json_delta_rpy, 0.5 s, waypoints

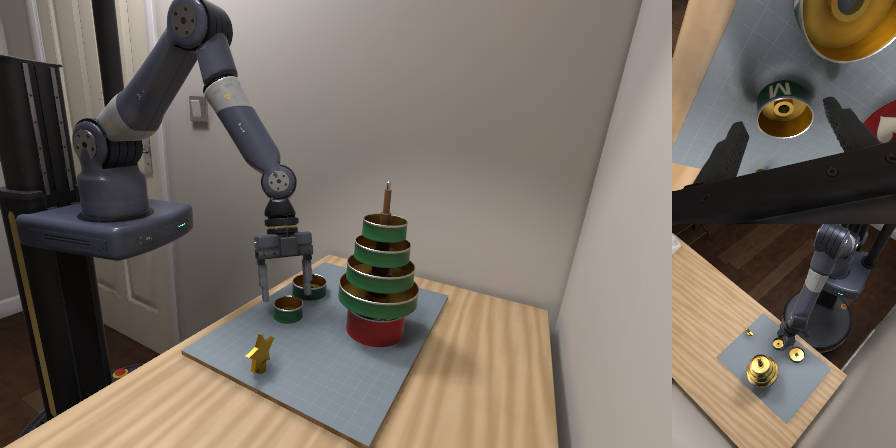R 548 -85 837, 19 -24 -95, 80 60 1, 77. Camera 780 -694 1177, -21 94 -28, 97 24 6

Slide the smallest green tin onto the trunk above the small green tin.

{"arm": {"position": {"x": 7.7, "y": -9.9, "z": -22.7}, "rotation": {"roll": 0.0, "pitch": 0.1, "yaw": 0.1}, "grip": 0.29}}
